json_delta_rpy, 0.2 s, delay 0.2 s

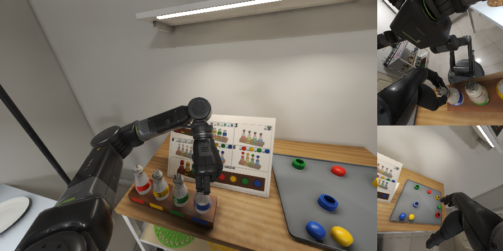R 447 -158 408, 0 0 -100, 100 0 0, 96, tips 15 -12 123, 21 106 124, 4 106 125, -13 107 122, -28 104 102. L 346 224 153, 0 0 -100, 74 67 0, 21, tips 15 -29 124, 24 -64 125, 7 -67 125, -10 -43 56, -22 -42 51. Base. Camera 123 59 511, 65 58 -49, 63 -77 -7

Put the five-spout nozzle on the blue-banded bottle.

{"left": {"position": {"x": 0.2, "y": 0.0, "z": 2.7}, "thumb": {"thumb_x": -0.7, "thumb_y": 12.5, "thumb_z": 3.4}, "index": {"index_x": 1.4, "index_y": -4.1, "index_z": 0.6}, "middle": {"middle_x": 0.7, "middle_y": -7.5, "middle_z": 2.5}}}
